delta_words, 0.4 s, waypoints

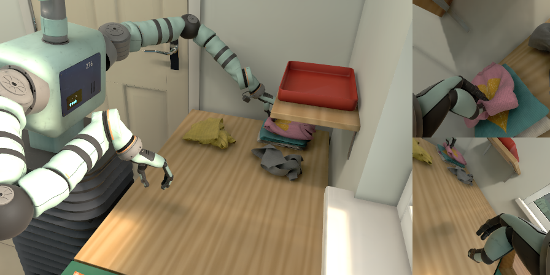R -119 571 706, 0 100 -1, 100 0 5, 30, tips 13 18 104, 18 61 105, 3 61 105. L 282 642 1217, 17 99 -1, -98 17 9, 0, tips 8 -38 102, 18 -44 105, 1 -48 106. Base. Camera 723, 1 52 86, 100 -2 0

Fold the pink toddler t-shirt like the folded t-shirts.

R right 0t500500500i500499500m500500500 L left 17 down 13 away 5 tipleft 4t508477488i498517491m502511494
